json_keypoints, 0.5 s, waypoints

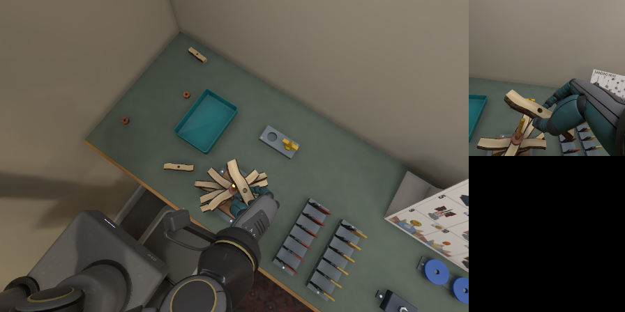R 448 -145 338, 21 37 -90, 87 -50 0, 9, tips 14 23 104, 13 52 106, 6 38 53. Base. Camera 417 -138 729, 19 13 -97, 57 -82 0
{"arm": {"points": [422.2, -189.5, 446.2, 435.0, -137.8, 337.7, 460.3, -152.4, 337.7], "thumb": [13.5, 23.2, 104.3], "index": [12.9, 52.3, 105.6], "middle": [5.8, 37.6, 53.2]}, "base": [0.0, 0.0, 0.000]}

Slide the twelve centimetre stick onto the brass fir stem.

{"arm": {"points": [420.6, -170.9, 444.6, 436.9, -121.4, 336.1, 454.3, -131.2, 336.1], "thumb": [14.3, 30.7, 102.4], "index": [14.1, 44.3, 102.6], "middle": [5.8, 37.7, 53.2]}, "base": [0.0, 0.3, 0.000]}
